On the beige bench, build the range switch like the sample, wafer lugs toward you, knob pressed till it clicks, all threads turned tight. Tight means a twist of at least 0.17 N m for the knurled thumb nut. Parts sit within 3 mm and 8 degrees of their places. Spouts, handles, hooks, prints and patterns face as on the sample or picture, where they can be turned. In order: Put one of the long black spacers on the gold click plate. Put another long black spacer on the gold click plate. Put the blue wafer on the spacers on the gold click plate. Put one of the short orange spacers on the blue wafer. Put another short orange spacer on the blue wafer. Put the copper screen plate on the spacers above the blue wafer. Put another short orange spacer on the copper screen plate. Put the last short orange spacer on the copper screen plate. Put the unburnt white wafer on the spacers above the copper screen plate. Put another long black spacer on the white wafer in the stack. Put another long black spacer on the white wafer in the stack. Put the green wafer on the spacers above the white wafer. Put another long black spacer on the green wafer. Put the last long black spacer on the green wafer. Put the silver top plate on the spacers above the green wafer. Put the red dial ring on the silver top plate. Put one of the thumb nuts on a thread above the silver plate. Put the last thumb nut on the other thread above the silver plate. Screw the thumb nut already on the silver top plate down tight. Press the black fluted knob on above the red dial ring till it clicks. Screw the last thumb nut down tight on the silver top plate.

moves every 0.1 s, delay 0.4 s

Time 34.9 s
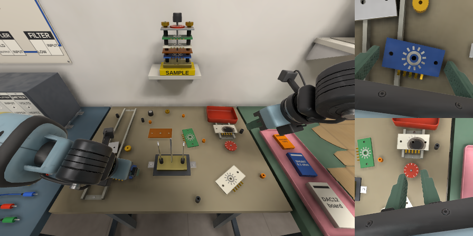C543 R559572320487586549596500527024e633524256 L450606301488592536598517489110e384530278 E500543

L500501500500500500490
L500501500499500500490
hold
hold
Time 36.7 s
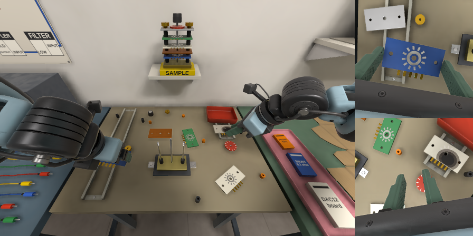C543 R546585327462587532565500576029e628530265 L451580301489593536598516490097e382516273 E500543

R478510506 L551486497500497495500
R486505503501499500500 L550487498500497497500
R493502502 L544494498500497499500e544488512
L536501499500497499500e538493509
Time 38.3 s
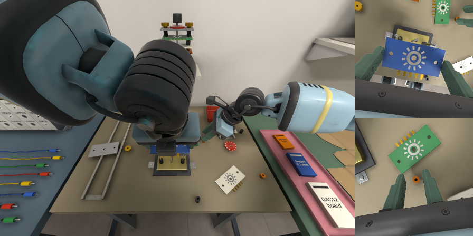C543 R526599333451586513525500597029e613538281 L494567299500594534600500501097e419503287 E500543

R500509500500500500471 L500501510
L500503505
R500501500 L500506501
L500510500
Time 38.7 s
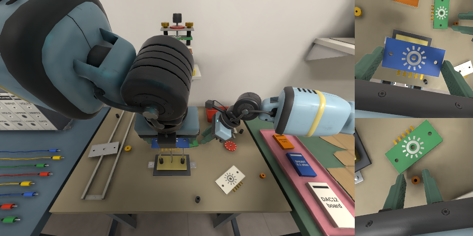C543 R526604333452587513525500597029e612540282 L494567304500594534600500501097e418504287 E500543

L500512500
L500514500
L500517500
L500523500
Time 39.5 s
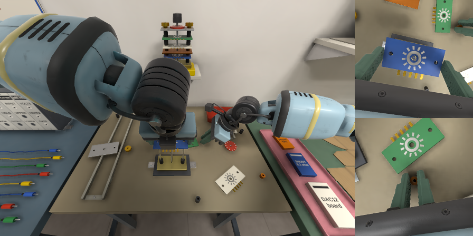C543 R526607334452587513525500597013e612541282 L494576307500594534600500501097e419510290 E500543

L500526500
L500516500
L500510500
L500505500
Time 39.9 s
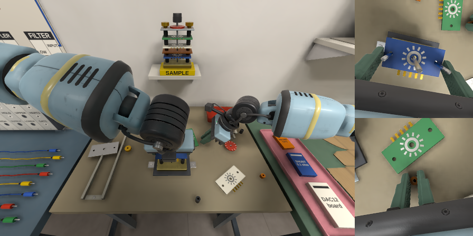C543 R526606333452587513525500597013e612541282 L494592307499594534600500501097e422518293 E500543

hold
hold
L500500500500500499511
hold
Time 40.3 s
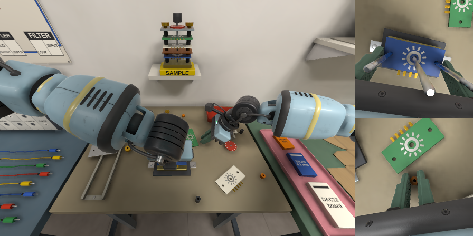C543 R526607333452587513525500597013e612541282 L494598307499594534600500501097e422521294 E500543

hold
L501500500
R500499500
R500495500 L500495497
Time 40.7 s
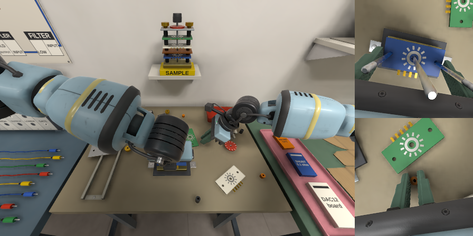C543 R526607333452587513525500597013e612541282 L494598307500594534600500501106e422521294 E500543

R499488499 L498488492
R497478494 L492479486501501500500e492482493
R493469488500501500500 L484472482501502501500
R488465480500502500500e503477496 L470471484502504500500
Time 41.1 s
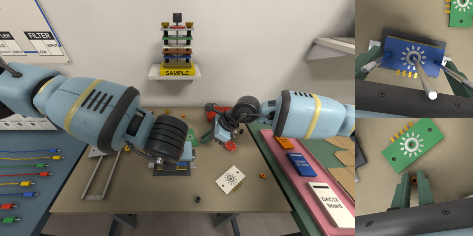C543 R526606333452587513525500597013e612541282 L494598307500594534600500501108e422521294 E500543

R484465472500503500500 L458475488503505500500
R482464469500503500500 L451477493504506500500
R482464469500503500500 L450479497504506500500e441494466
R482465469499503500500 L450482504504506500500
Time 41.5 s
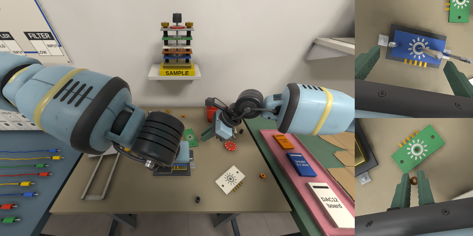C543 R524596330452587513526500596013e613534281 L489588301501593536600500499108e414513290 E500543

R482466469500503500500 L450485511504505500500
R481471473500503500500e491475499 L451488519504505500500
R481477479500503500500 L453491525503505500500e455528461
R484489489 L455493530503505500500
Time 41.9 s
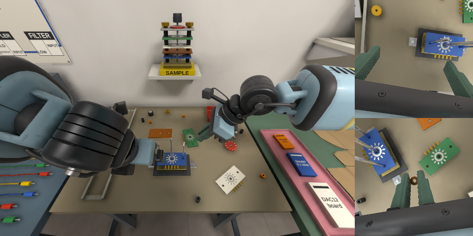C543 R518583318452586515530500595013e613527279 L471580298504592540600499491108e395510280 E500543

R487499498 L457495533503505500500
R493502502 L460495532504505500500
L465496527503504500500
R500500500 L474497517502503500500
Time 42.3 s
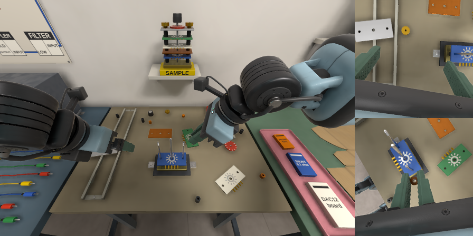C543 R509569306453587518535499594013e608516280 L448574306509589545598499482108e368522259 E500543

L483498507
L491499502
hold
hold
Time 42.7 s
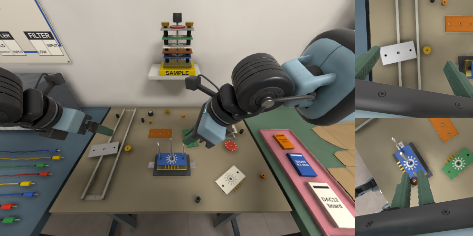C543 R506570306453587518535500594013e607516281 L434572318512587548597499476108e362527250 E500543

hold
hold
R497501501
R494501503
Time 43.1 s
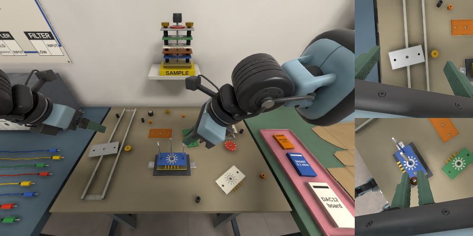C543 R506570306453587518535500594013e606516281 L429572320513587548597500475108e361529247 E500543

R492501503
R493502503
R496504502
R499507501
R500510500
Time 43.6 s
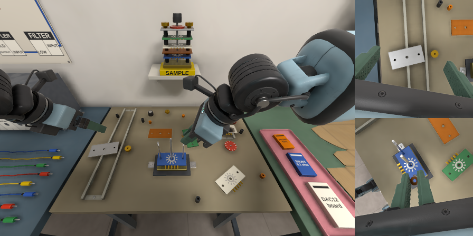C543 R504570307453587517535500594013e604516282 L429572320513587548597500475108e361529247 E500543

R500513499
R500520499
R500528500
R500534500e497515506
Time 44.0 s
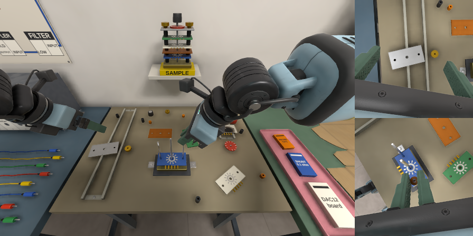C543 R503573307453587518535500594013e603517283 L429572320513587548597500475108e361529247 E500543

R500537499e497515506
R500531499e498514505
R500523500e498512504
R500515500e500507502
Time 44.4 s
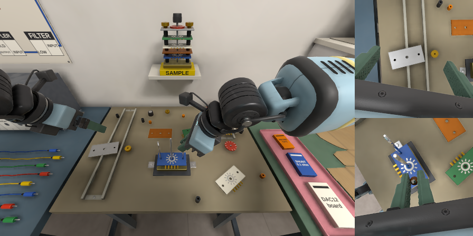C543 R503584307453587517535500594013e603522285 L429572320513587548597500475108e361529247 E500543

R500510500 L500500500e500496499
Le500495499
hold
hold
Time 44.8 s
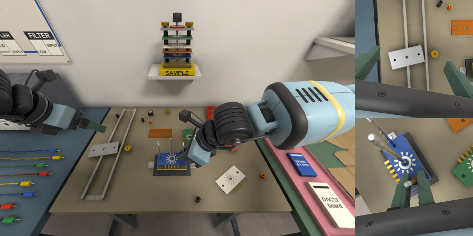C543 R503594307453587518535500594013e602527287 L429571319513587548597500475108e361529247 E500543

hold
R500502500500500500511
hold
R500501500
